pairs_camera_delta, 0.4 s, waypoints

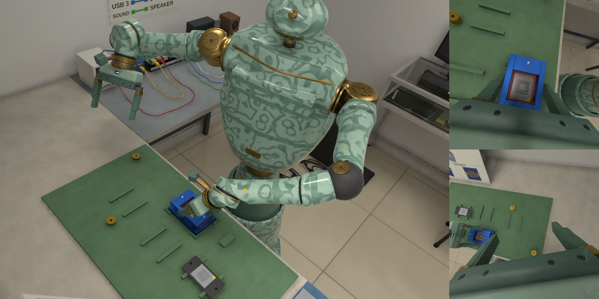R -316 -114 1004, -27 94 22, -94 -31 16, 110. L -98 173 1094, -52 29 81, 68 -43 59, 79. Base. Camera 935, 13 -73 -68

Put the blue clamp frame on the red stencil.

R: position x=+0 y=+0 z=+0 | L: position x=+1 y=+3 z=-1 rotation rx=+0.0 ry=+0.0 rz=+0.1 grip=-10 | base forward=+0 left=+0 turn_left=+0.0
